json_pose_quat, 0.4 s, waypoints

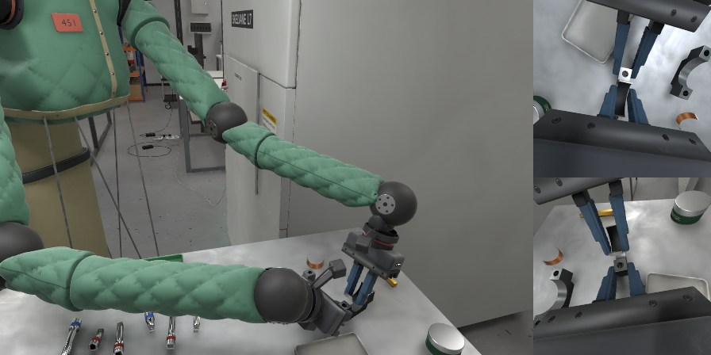R 919 -166 882, 41 67 -63, 85 -52 0, 20. L 941 -127 899, -17 -29 -94, -85 52 0, 20. Camera 963 -696 1412, -34 84 -42, 92 39 3
{"right": {"position": [0.919, -0.166, 0.882], "rotation": [0.212, -0.787, -0.441, -0.377], "gripper": 0.020}, "left": {"position": [0.941, -0.127, 0.899], "rotation": [0.150, 0.482, -0.859, 0.086], "gripper": 0.020}}

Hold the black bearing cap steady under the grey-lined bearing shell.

{"right": {"rotation": [0.213, -0.786, -0.441, -0.378], "gripper": 0.012}, "left": {"position": [0.940, -0.128, 0.892], "rotation": [0.149, 0.482, -0.859, 0.087], "gripper": 0.012}}
